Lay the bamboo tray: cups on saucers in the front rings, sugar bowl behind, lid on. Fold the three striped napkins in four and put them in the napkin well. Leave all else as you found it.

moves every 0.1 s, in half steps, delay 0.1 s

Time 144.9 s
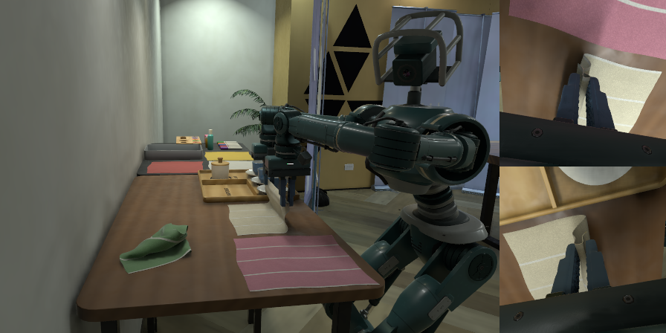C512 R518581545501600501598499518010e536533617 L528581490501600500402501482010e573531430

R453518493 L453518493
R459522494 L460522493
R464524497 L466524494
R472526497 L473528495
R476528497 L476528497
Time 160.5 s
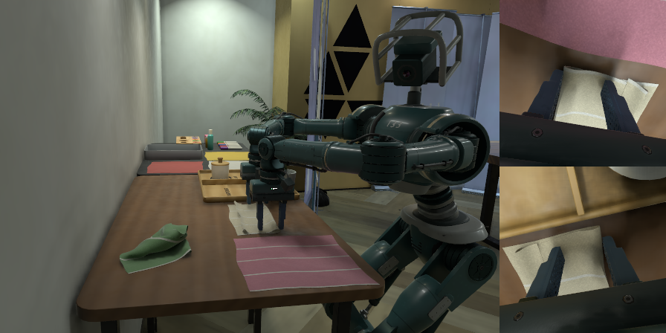C512 R511597543500600500598500518046e535541615 L519597489500600500402500482046e569539434

L502506501
hold
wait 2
R500502500 L500502500
R500504500 L500504500
R500506500 L500506500
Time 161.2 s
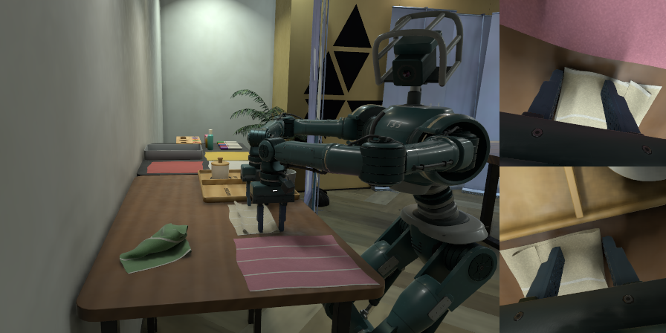C512 R511599544500600500598500518046e536541615 L519599489500600500402500482046e569539434

R500508500 L500508500
R500510500
hold
R502508501501500498494 L500508500501500498495
hold
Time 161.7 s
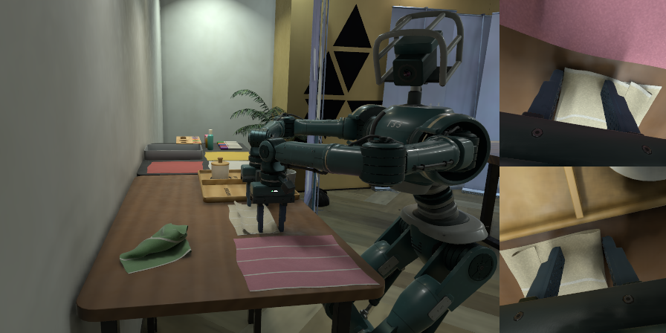C512 R511599544499600500598501518046e536542615 L519599489499600500402499482046e569540434

hold
L503508499
R502508501501500498496 L503508499499500497495
hold
hold
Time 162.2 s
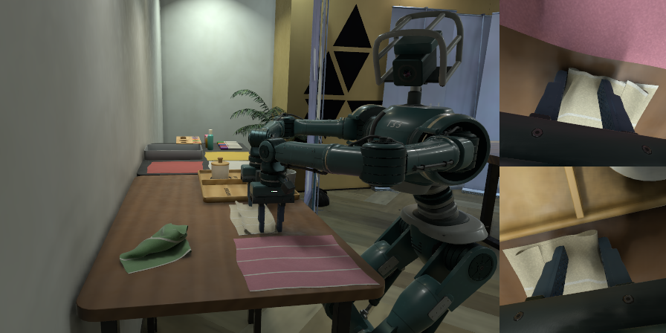C512 R511599544499600500598501518037e536542615 L519599489499600500402499482037e569540433

hold
R502508501499500497494 L503508499499500497494
hold
hold
hold
R502508501502500497495 L503508499501500498495
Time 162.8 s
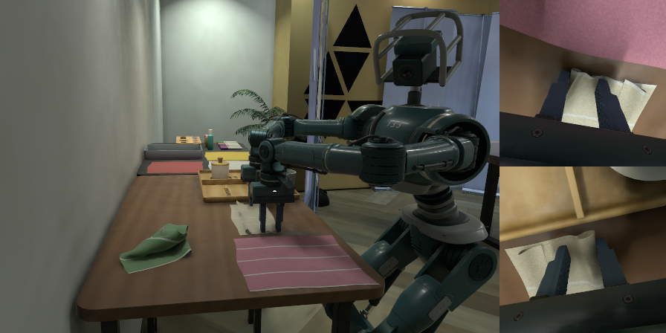C512 R511599543499600500598501518031e536542615 L519599489499600500402499482031e569540434

hold
hold
hold
R502508501501500498495 L501508498499500497495
hold
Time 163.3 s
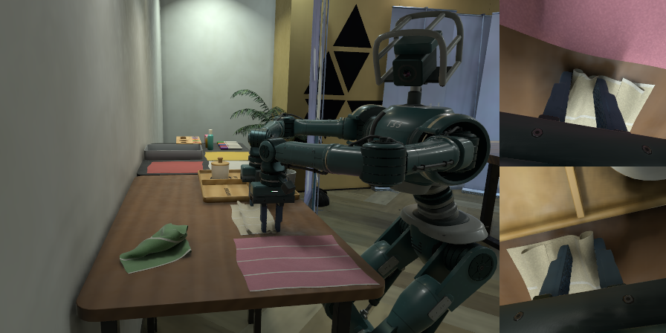C512 R511599543499600500598501518027e535542615 L519599489499600500402499482027e569540433

hold
hold
R503510502499500497495 L502508501499500497494
hold
R502508501 L503508499
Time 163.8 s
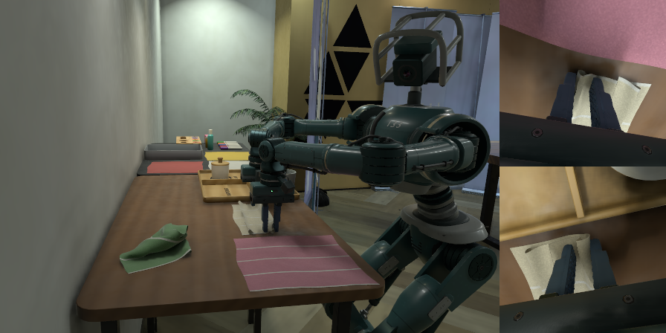C512 R511599543499600500598501518018e535542615 L519599489499600500402499482018e569540434

hold
R502508501501500498495 L503508499501500498495
hold
hold
hold
R502508501501500498493 L502508501501500498493
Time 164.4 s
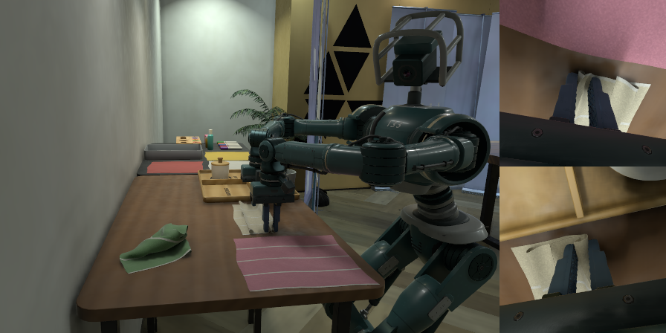C512 R511599543499600500598501518014e536542615 L519599489499600500402499482014e569540433

R502508501501500498493 L502508501501500498493
R500510500501500498494 L501508498499500497495
R500508500499500497494 L501508498498500499495
R502508501499500497495 L501508498500500500495
hold
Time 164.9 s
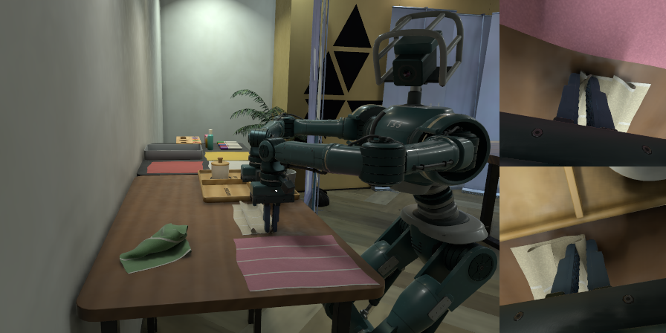C512 R511599544500600500598500518010e535542615 L519599490499600500402499482009e569540434

hold
L501508498499500497500
hold
hold
R500502500 L501502498499500497500
R498492499 L500492500
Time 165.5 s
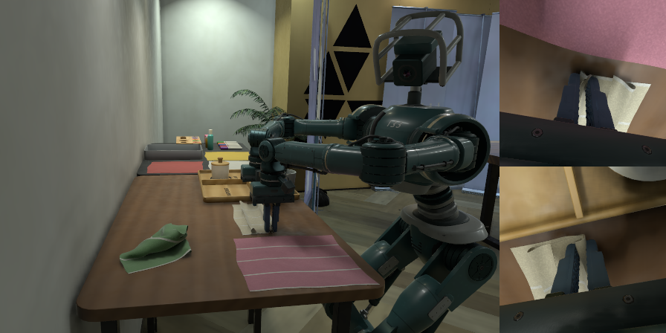C512 R511599544500600500598500518010e535542615 L519599489499600500402499482009e569540434

R496482500 L498482499499500497500
R493474500 L494474499
R489468498 L488466497
R483464497 L483464497
R477462496 L479464497500500500490
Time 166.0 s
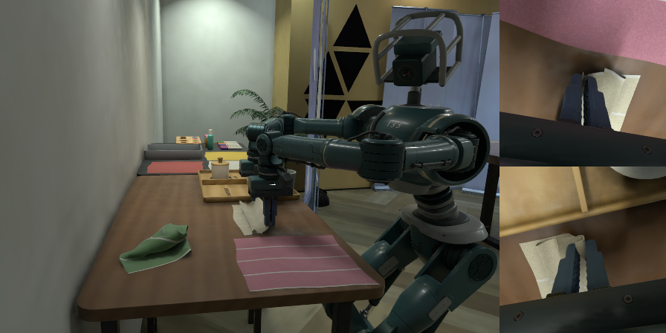C512 R510594543500600500598500518009e535539614 L518593489501600500402501482005e569537435

R474462496 L473462495
R471464494 L468462495
R466464494 L466462494
R462464494 L465466493
R464468495 L464468495
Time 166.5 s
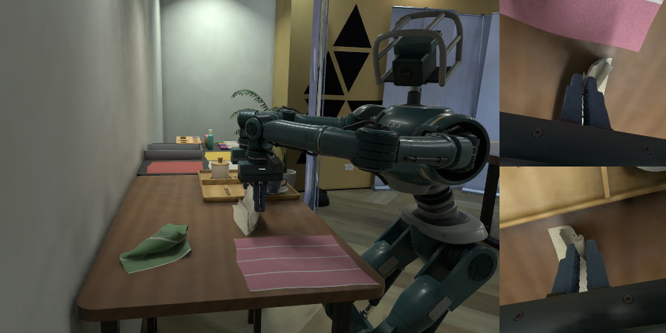C512 R502583542500600500598499518009e534535610 L510583488501600500402501482004e566533439

R465470493 L464470495
R466470494 L466470494
R468472495 L469472493
R470474496 L471474494
R474478496 L473478495
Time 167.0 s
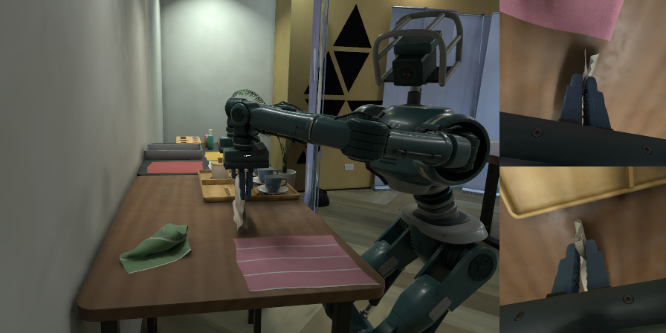C512 R493575540500600500598499518009e534530603 L501575486501600500402501482004e563529445

R479482497 L479482497502502501500
R483488497 L483488497
R488492497 L489492498500500500500
R494496499
L498500499
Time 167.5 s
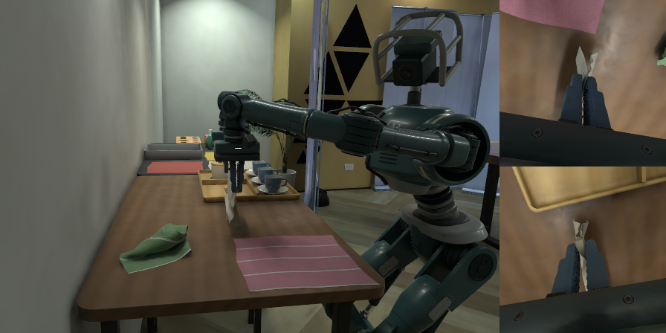C512 R488571539500600500598500518009e533528598 L495571485501600500402501482004e561527450

hold
hold
hold
hold
hold
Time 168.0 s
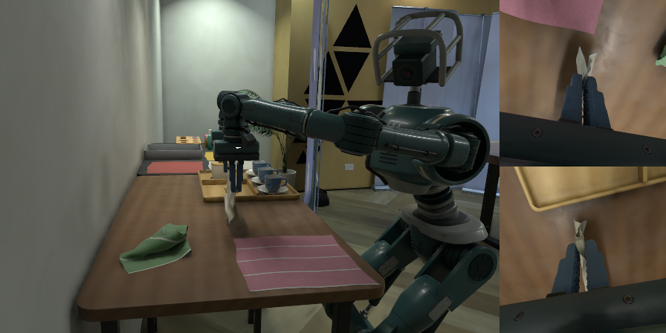C512 R487571539500600500598500518009e533528598 L495570485501600500402501482004e560527451

hold
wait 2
R506502501 L509502501
R515504502498498499500 L517504503500498500500
R521508503 L523508504
R527512505 L529512506
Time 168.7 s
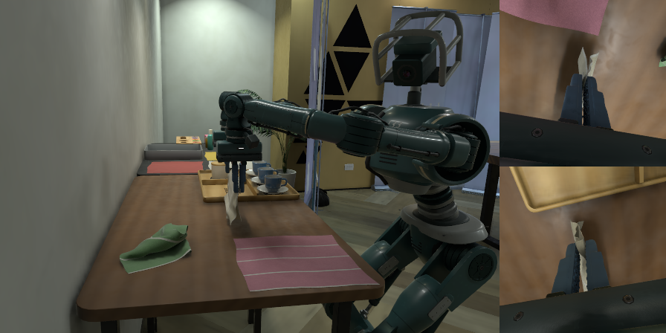C512 R489571539500600500598500519009e533528599 L497571486500600500402500481004e561527449

R532518505 L536518505500500500500
R536522505 L538522506
R537526508 L540526507
R535530507 L540528507
R536532505 L540532507
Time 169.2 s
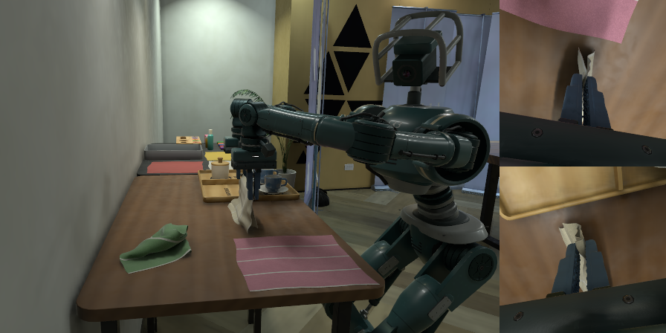C512 R499577541500600500598500519009e534531607 L507577488500600500402500481004e565530441

R536536505 L540536507
R534538506 L538538506
R532540505 L535540507
R529538506 L530538504
R525536505 L527536505
